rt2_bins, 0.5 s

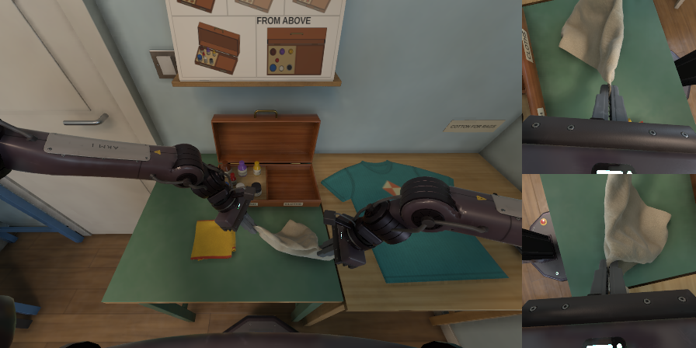R 332 -169 891, 6 39 -92, 99 -16 0, 2. L 400 23 890, -18 -51 -84, -94 34 0, 2. Base. Head 0 48. Camera 134 -1 1431, 67 0 -75, 0 -100 0

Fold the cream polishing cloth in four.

0 78 142 86 125 128 150 245 78 142 86 134 126 127 255 128 128 128 128 128
